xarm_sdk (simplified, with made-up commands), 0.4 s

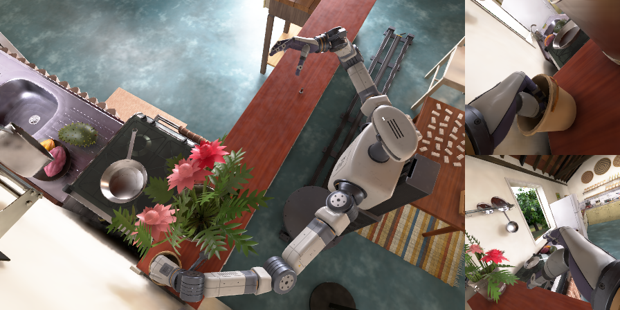R 503 -75 346, 13 94 -33, 92 1 39, 96, tips 15 -12 123, 21 106 124, 4 106 125, -13 107 122, -28 104 102. L 529 749 47, 21 21 -95, -98 5 -21, 0, tips 15 -37 124, 17 -50 125, 6 -45 63, -10 -43 56, -22 -42 51. Base. Camera 293 646 1133, 21 -35 -91, -85 -52 0
right.set_servo_cartesian([503.4, -74.6, 346.2, 129.9, -59.3, 136.6])
right.set_gripper_position(850)
right.move_thumb(14.9, -12.0, 123.1)
right.move_index(21.1, 105.6, 124.2)
right.move_middle(3.9, 106.3, 125.3)
right.move_ring(-12.5, 106.7, 121.6)
right.move_little(-28.1, 104.4, 102.2)
left.set_servo_cartesian([528.9, 748.8, 46.9, -167.8, 12.6, -90.3])
left.set_gripper_position(0)
left.move_thumb(15.4, -37.3, 124.2)
left.move_index(17.3, -50.2, 125.3)
left.move_middle(6.2, -45.1, 62.8)
left.move_ring(-10.3, -43.2, 56.3)
left.move_little(-21.7, -41.7, 51.1)
base.move(0.0, 0.0, 0.0)

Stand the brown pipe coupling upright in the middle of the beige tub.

right.set_servo_cartesian([503.2, -74.5, 346.2, 129.9, -59.3, 136.6])
left.set_servo_cartesian([528.7, 748.8, 43.7, -168.6, 12.7, -90.4])
left.move_thumb(18.4, -55.2, 117.8)
left.move_index(19.8, -34.6, 118.6)
left.move_ring(-10.6, -42.6, 55.8)
left.move_little(-21.9, -41.6, 51.6)
